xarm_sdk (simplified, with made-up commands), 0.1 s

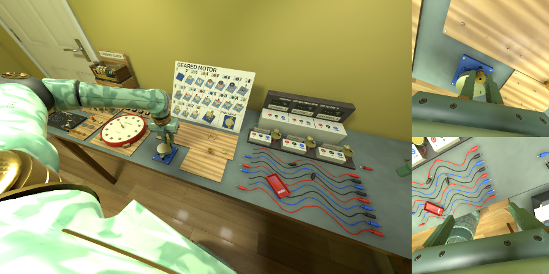R 519 -355 232, 0 0 -100, 0 -100 0, 110. L 413 382 58, 0 0 -100, 40 -92 0, 20. Base. Camera 147 39 531, 58 33 -74, 49 -87 0
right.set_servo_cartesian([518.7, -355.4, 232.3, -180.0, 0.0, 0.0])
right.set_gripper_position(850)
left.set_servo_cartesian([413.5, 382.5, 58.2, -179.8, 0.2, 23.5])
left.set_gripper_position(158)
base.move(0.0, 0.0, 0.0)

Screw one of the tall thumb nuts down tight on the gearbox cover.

right.set_servo_cartesian([518.7, -355.4, 232.2, -180.0, 0.0, 0.0])
left.set_servo_cartesian([413.9, 382.5, 58.8, -180.3, 0.1, 12.3])
left.set_gripper_position(3)
base.move(0.1, 0.0, 0.0)
